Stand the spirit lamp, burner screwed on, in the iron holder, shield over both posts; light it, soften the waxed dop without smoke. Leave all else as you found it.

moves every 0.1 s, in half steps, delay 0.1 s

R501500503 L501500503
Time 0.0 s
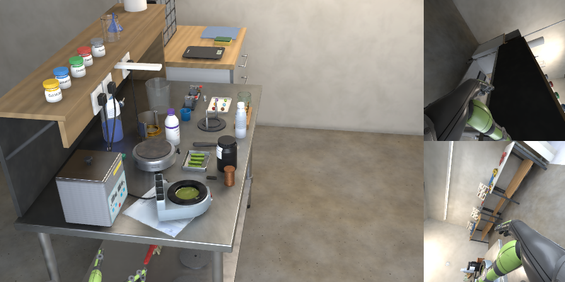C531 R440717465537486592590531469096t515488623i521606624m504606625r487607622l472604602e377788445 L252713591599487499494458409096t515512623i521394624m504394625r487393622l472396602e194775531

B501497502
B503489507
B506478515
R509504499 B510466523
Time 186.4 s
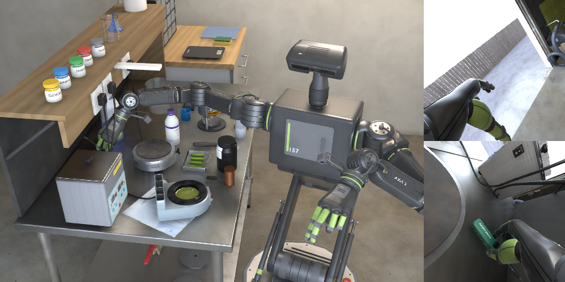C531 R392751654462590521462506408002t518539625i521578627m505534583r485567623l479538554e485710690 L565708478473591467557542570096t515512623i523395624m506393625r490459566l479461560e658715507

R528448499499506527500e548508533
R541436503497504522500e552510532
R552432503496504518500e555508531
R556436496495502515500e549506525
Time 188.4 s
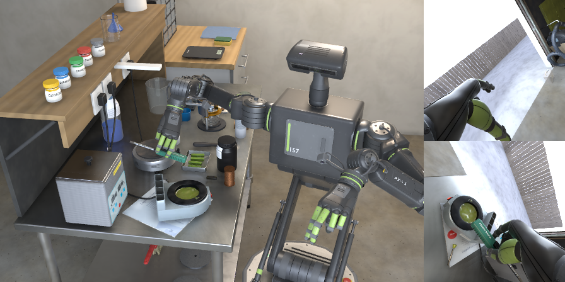C531 R457719600463593504504506400002t518539625i521578627m505534583r485567623l479538554e485702691 L566708479473591467557542570096t515512623i523395624m506393625r490459566l479461560e658715506

R565480419494482487500
R567482419494484487500
R567482421496484488500
R567484419496484488500
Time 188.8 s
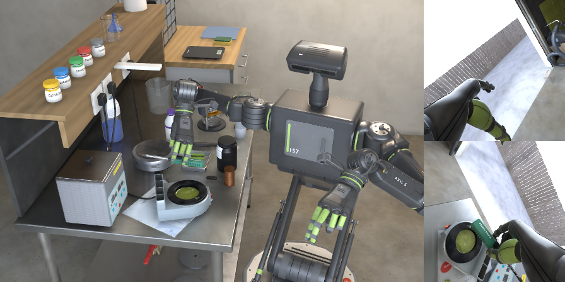C531 R471716583472596497518502402002t518539625i521578627m505534583r485567623l479538554e472700677 L565708478473591467557542570096t515512623i523395624m506393625r490459566l479461560e658715506

R565484419493486489500
R565484419493486489500
R567482421493484489500
R567482421494484487500e476486408
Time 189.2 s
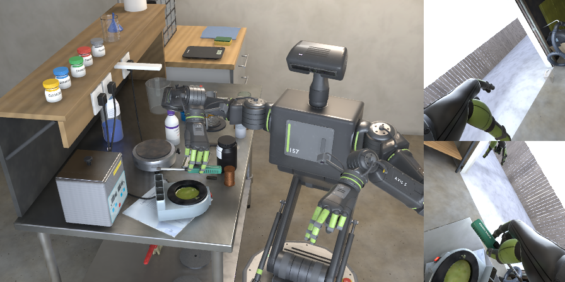C531 R485713565481598490529496404002t518539625i521578627m505534583r485567623l479538554e461698657 L565708478473591467557542570096t515512623i523395624m506393625r490459566l479461560e658715506

R567482421496484488500
R567482421495484490500
R567484421493484489500
R563486426493486489500
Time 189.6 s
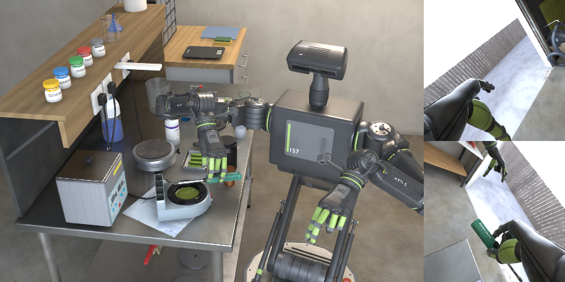C531 R501709545492598484541489409002t518539625i521578627m505534583r485567623l479538554e457695630 L565708478473591467557542570096t515512623i523395624m506393625r490459566l479461560e658715506

R541490455496492492500
hold
hold
hold
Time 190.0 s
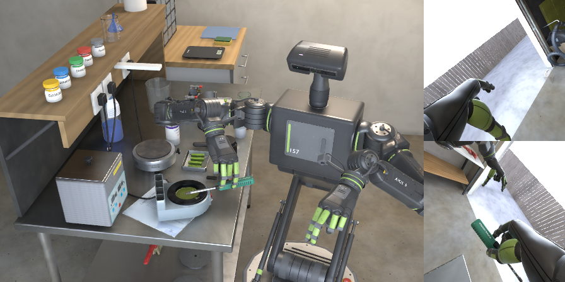C531 R506708538496598483544487411002t518539625i521578627m505534583r485567623l479538554e457695623 L566709478473591467557542570096t515512623i523395624m506393625r490459566l479461560e658715506

hold
hold
hold
hold
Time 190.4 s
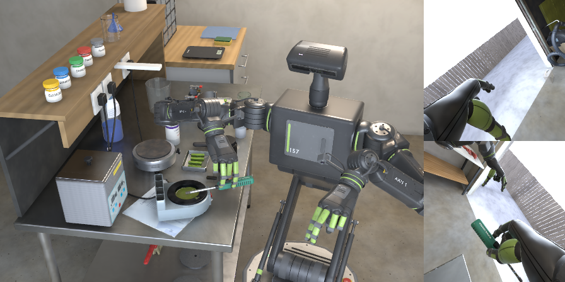C531 R506708538496598483544486411002t518539625i521578627m505534583r485567623l479538554e457695623 L566708478473591467557542570096t515512623i523395624m506393625r490459566l479461560e658715506

hold
R501498503
hold
hold
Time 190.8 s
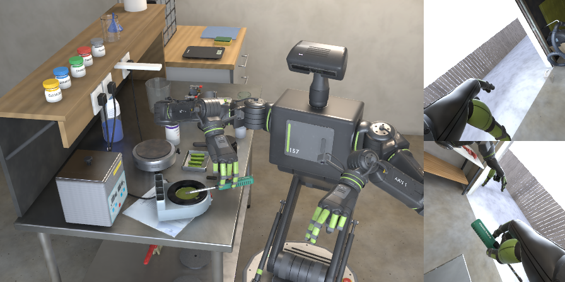C531 R506708539496598483544486411002t518539625i521578627m505534583r485567623l479538554e457695623 L566708478473591467557542570096t515512623i523395624m506393625r490459566l479461560e658715506

hold
hold
hold
hold
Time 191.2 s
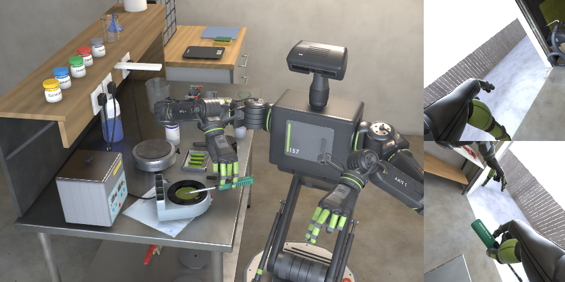C531 R506708539496598483544486411002t518539625i521578627m505534583r485567623l479538554e457695623 L566708478473591467557542570096t515512623i523395624m506393625r490459566l479461560e658715506

hold
hold
hold
hold
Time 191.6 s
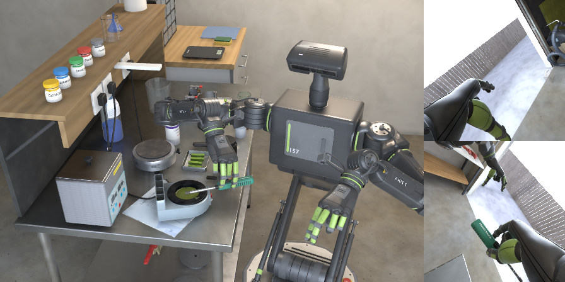C531 R506708539496598483544486411002t518539625i521578627m505534583r485567623l479538554e457695623 L566708478473591467557542570096t515512623i523395624m506393625r490459566l479461560e658715506

hold
hold
hold
hold
